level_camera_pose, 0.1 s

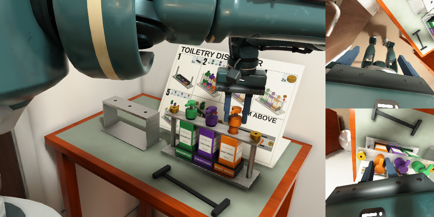R 186 327 659, 0 100 1, -97 0 22, 32. L -305 121 612, 0 100 0, 99 0 -12, 110. Base. Camera 1257, 0 42 91, 100 -1 0
R546582415500600501403500522032 L424530403500600500599500488110 B500500500

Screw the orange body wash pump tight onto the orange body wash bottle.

R546583415500600500403500522026
